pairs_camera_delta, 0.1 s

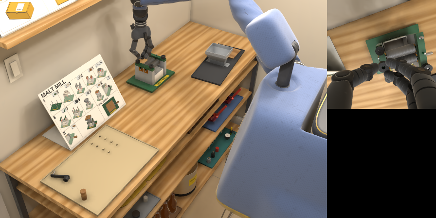R -119 -293 2140, -1 79 62, 81 -36 46, 12, tips 0 -17 176, 15 18 178, -15 16 177. Base. Camera 1297, 1 -78 -63

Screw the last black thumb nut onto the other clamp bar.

position x=+21 y=-33 z=+50 rotation rx=+0.5 ry=-7.8 rz=-6.3 grip=-11 thumb thumb_x=+0 thumb_y=+10 thumb_z=-4 index index_x=+0 index_y=-12 index_z=-4 middle middle_x=+0 middle_y=-6 middle_z=-2 | base forward=+0 left=+0 turn_left=+0.0
